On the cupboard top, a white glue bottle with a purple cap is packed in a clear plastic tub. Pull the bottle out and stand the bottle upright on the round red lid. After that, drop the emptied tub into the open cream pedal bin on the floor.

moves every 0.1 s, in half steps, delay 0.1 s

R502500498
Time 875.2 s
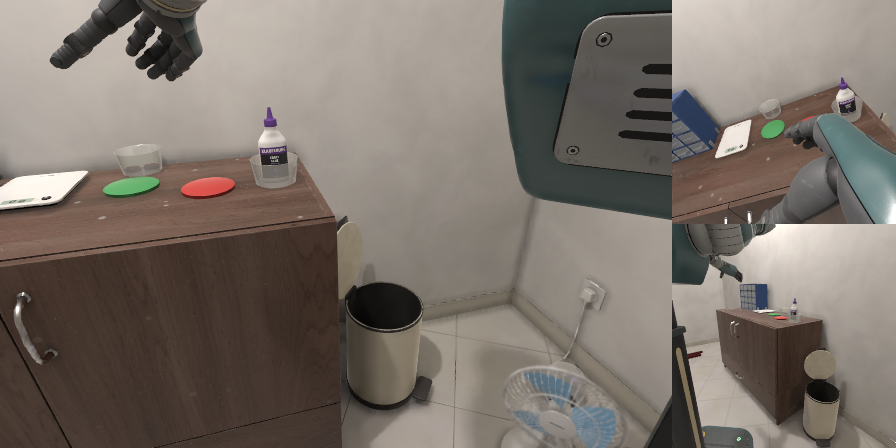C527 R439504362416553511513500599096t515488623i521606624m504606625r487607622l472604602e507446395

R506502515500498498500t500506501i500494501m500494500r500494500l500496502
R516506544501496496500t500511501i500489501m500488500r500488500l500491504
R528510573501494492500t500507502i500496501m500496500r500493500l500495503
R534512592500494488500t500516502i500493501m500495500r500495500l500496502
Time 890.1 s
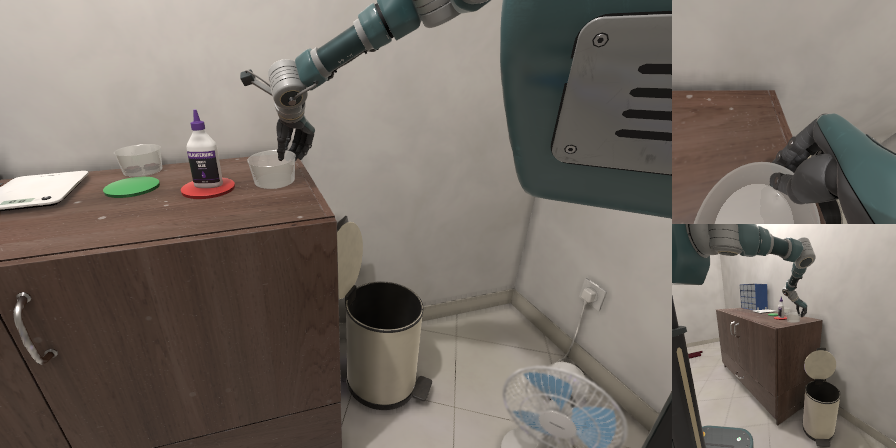C527 R467564479467594513535500594000t515539625i521553626m504553625r487550622l472552610e545484428

R534450502e549486508
R528470500m501497499e533490504
Re510496501
R499498496i500493498
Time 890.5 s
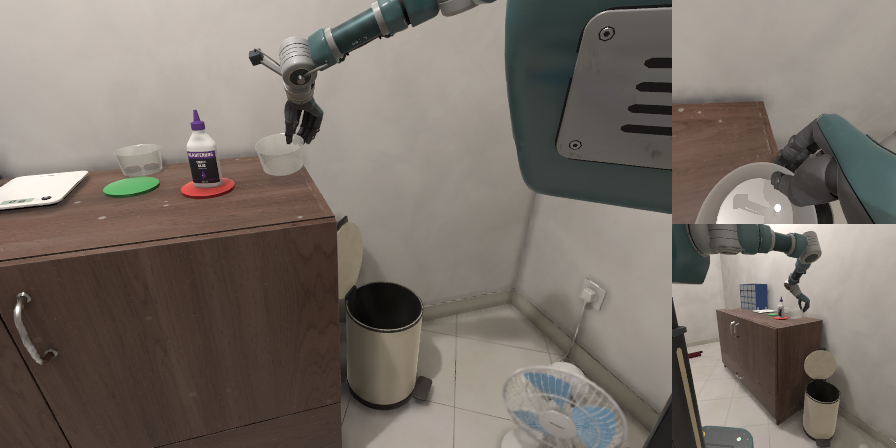C527 R472556480467593513535500594000t515540624i521553625m504554625r487549622l472550610e554480429

hold
R508498499
R539498507500502500500
R572496515500506500500
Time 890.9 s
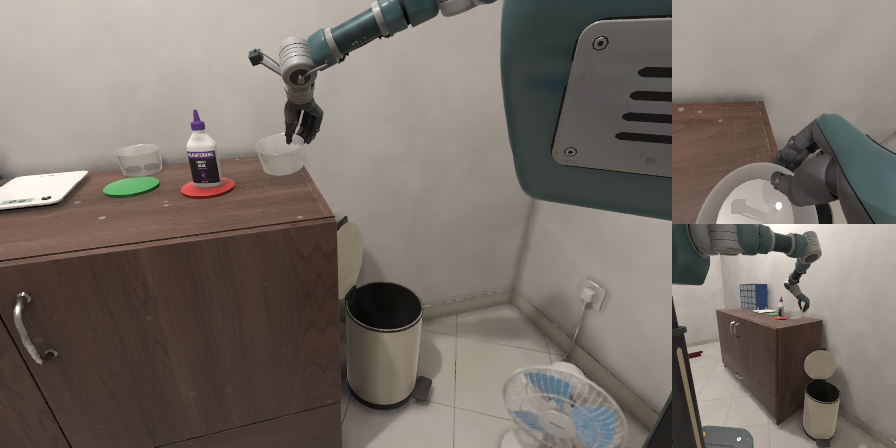C527 R473556480467594513535500594000t515540624i522553626m505553625r487549622l472550610e554480429

R600496521500508500500
R610496522500510500500
R612498522498512500500
R610500522500512498500
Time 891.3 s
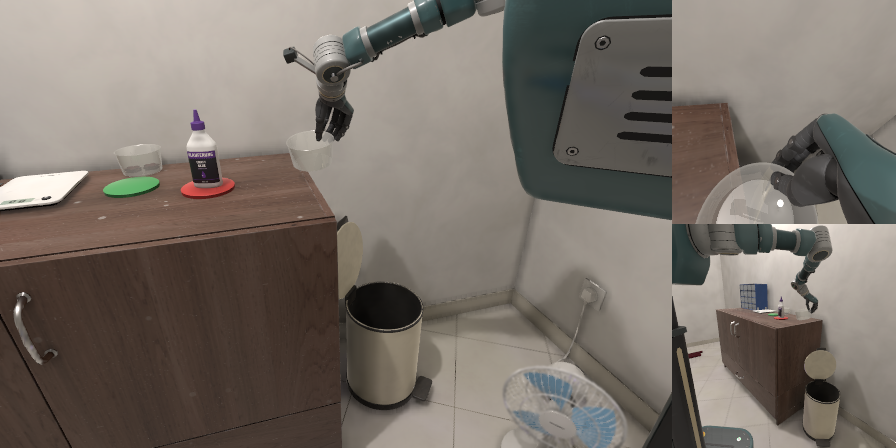C527 R493556485468594515541500591000t515540624i522553626m505553625r487549622l472550610e570481429

R608510522500512498500
R608522522500512500500
R604538523500514500500
R597554520500514498500
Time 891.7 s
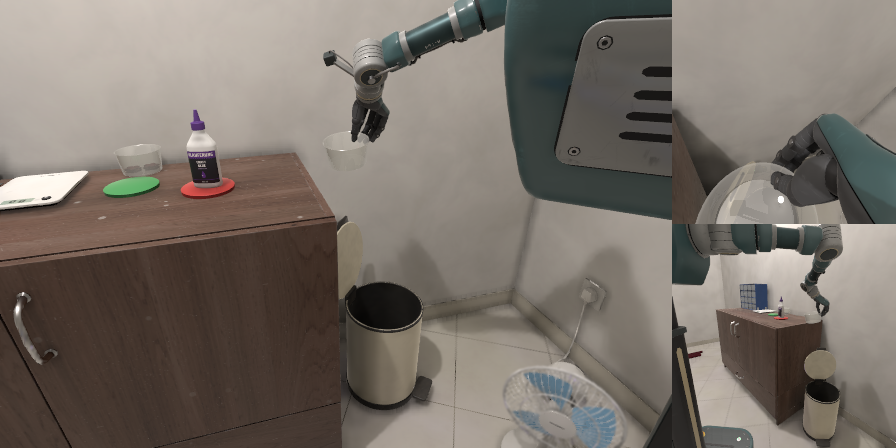C527 R515559490469594517549500587000t515540624i522553626m505553625r487549622l472550610e586483427

R583570518500514498500
R570584513500514500500
R556594511500512500500
R543600507500510498500
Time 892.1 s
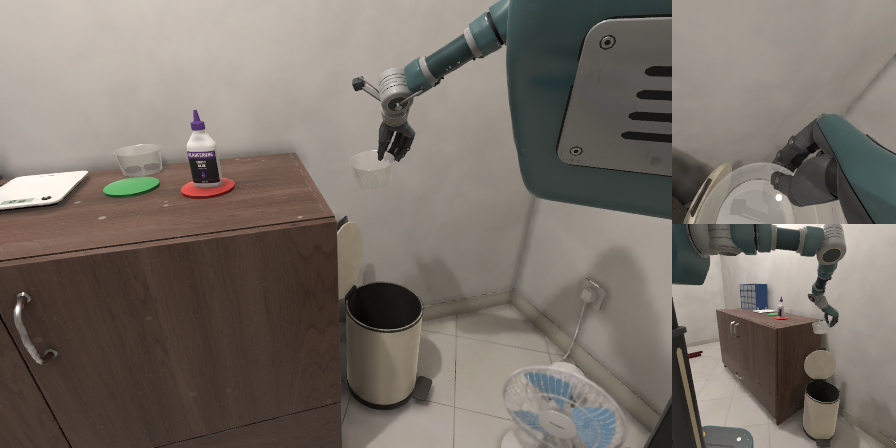C527 R532575495472594520557500582000t515540624i522553626m505553625r487549622l472550610e591486425

R531606504500510500500
R522608501500508500500
R518610500
R516610500t502510497i499493497
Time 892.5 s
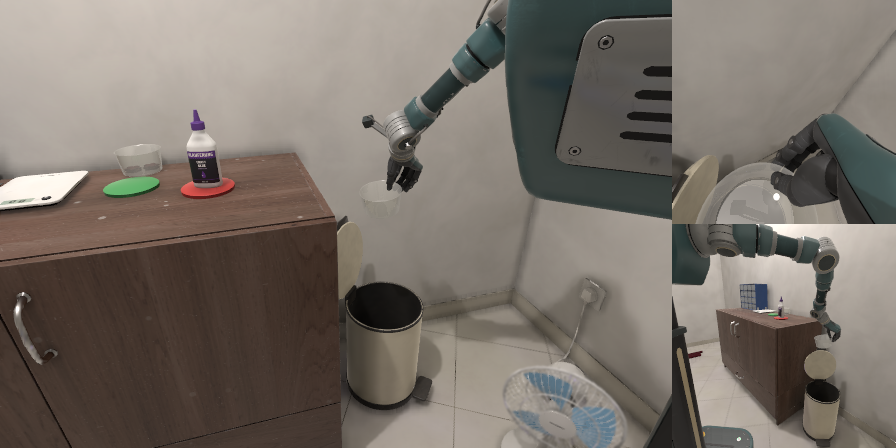C527 R538598496473594521562500578000t515540624i522553626m505553625r487549622l472550610e581493427

R516610500
R516606500
R514598500
R512588500
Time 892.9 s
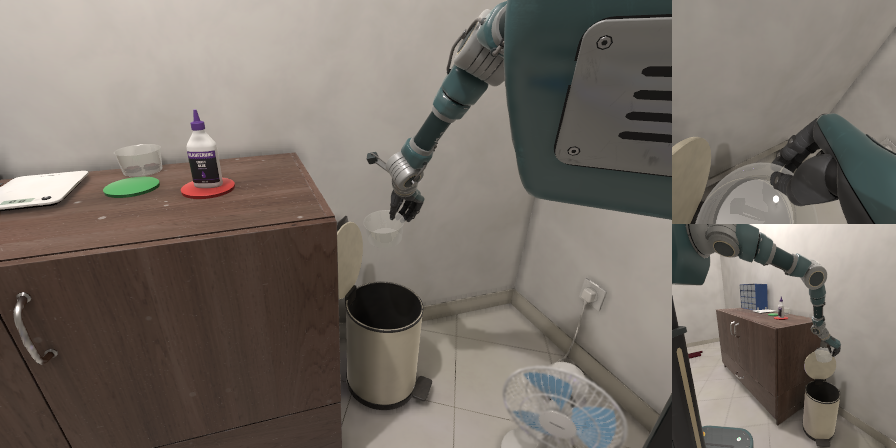C527 R541621497473594521562501578000t516540624i522553625m505553625r487549622l472550610e568508426

R510572499
R508556497
R506530497
hold
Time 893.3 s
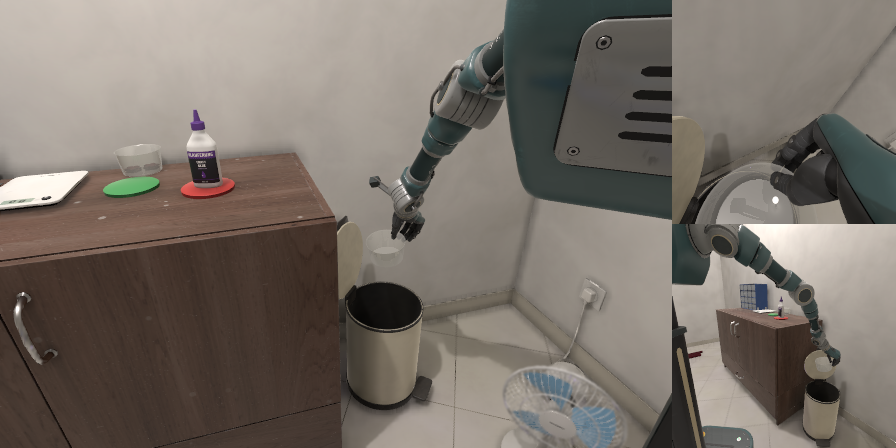C527 R543636497473594520562501578000t516540624i522553625m505553625r487549622l472550610e559526419

R502494498
R499494496502500500500
hold
hold
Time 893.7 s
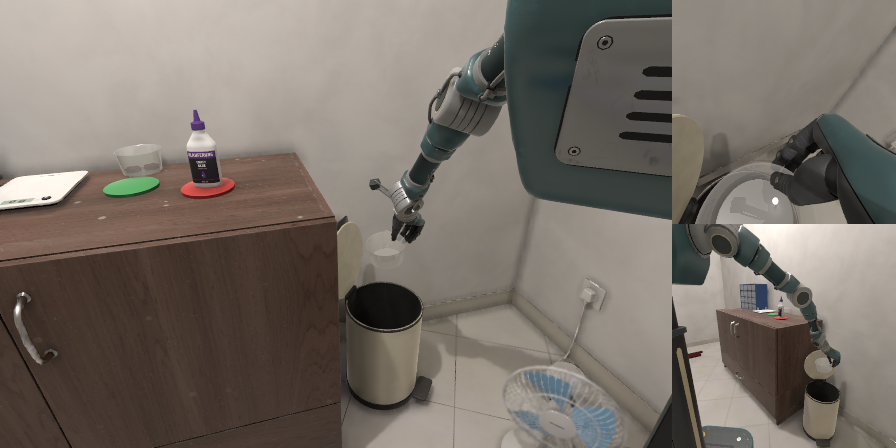C527 R543637498474594521562500578000t516540624i522553625m505553625r487549622l472550610e558528417

hold
hold
R503494494
R503492494
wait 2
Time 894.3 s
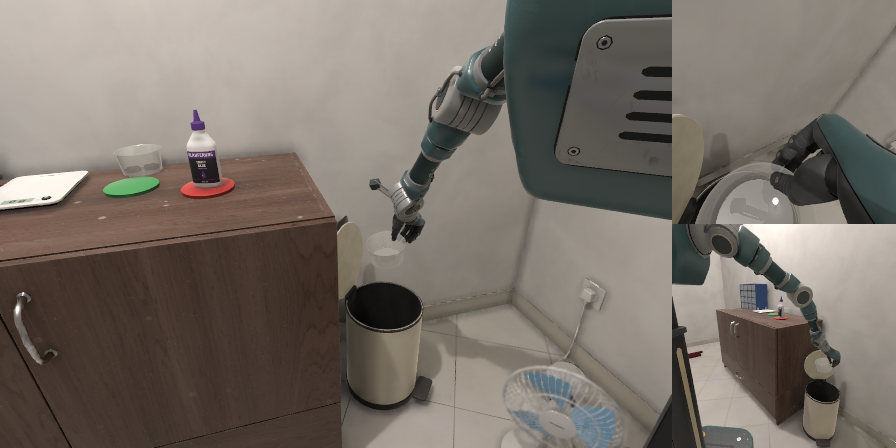C527 R543636497474594521562500578000t516540624i522553625m505553625r487549622l472550610e558528417

hold
R501500496
R501508496e497520494
R501522494e499530496
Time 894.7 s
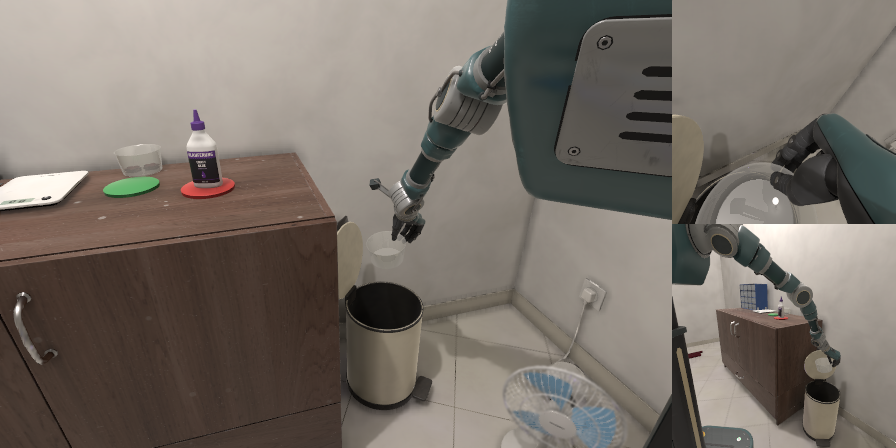C527 R543637497474594521562500578000t516540624i522553625m505553625r487549622l472550610e558528417

R501534494e500542498
R501546496e494560489
R499548496e492566485
R499544494e494558489
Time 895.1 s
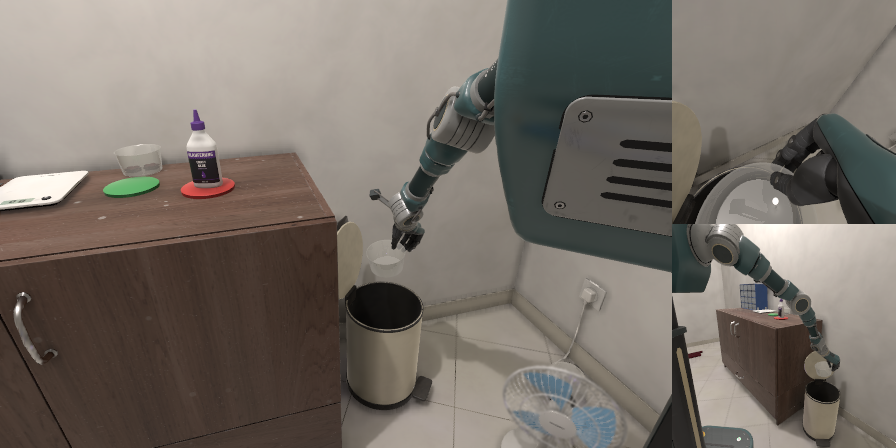C527 R543645497474594521562500578000t516540624i522553625m505553625r487549622l472550610e558536416

R501538496e499550494
R501538496e499548496
R501536496e500542502
R501538496e500546498
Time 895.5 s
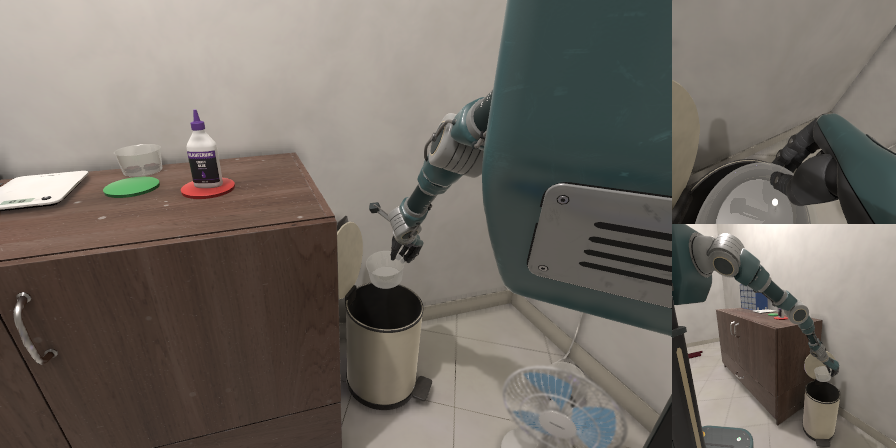C527 R543655497474594521562500578000t516540624i522553625m505553625r487549622l472550610e557547415

R501536496e502544500
R499536494e502542500
R501536496e500544498
R501538496e498548496
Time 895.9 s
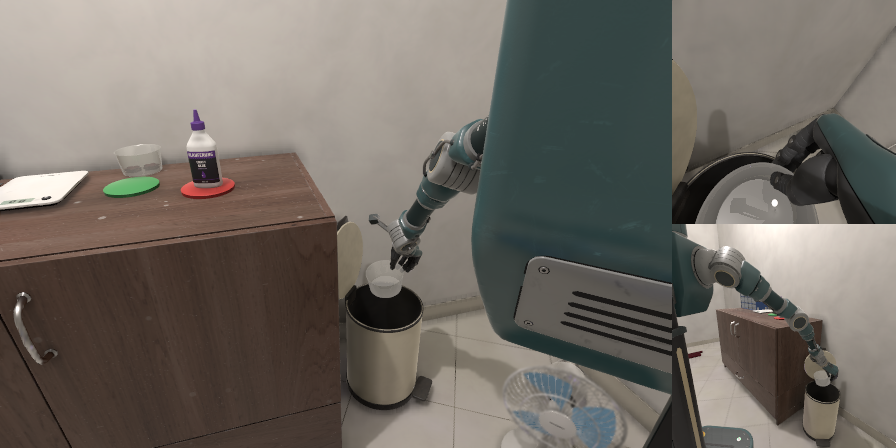C527 R543663497474594521562500578000t516540624i522553625m505553625r487549622l472550610e557555415

R501536496e500544500
R499536494e500542500
R501532496e502536504
R501524496t503511496i499494498e508522513
